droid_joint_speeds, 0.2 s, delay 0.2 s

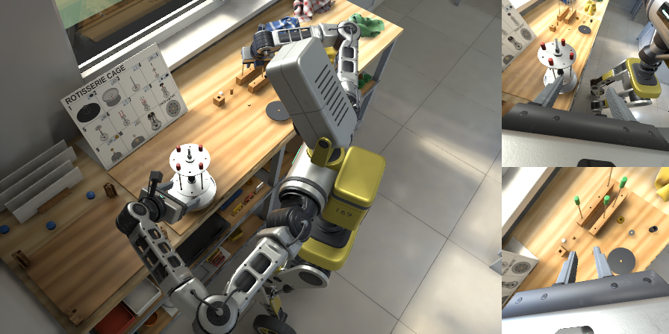R joints 131 72 -124 116 -107 92 -86, 430 -413 246, 29 -40 -87, -81 -59 0, 30. L joints 129 81 -119 108 151 -79 107, 351 237 312, -10 -81 -57, -99 13 0, 80. Torso joints 407. Base. Camera -8 722 1276, 19 -55 -81, -91 -42 7

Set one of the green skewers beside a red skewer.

[-0.17, 0.05, 0.07, -0.73, -0.08, 0.00, -0.12, 0.72, 0.01, 0.00, 0.00, 0.00, 0.00, -0.01, 0.00, 0.27, -0.003, 0.000, 0.000, 0.00]
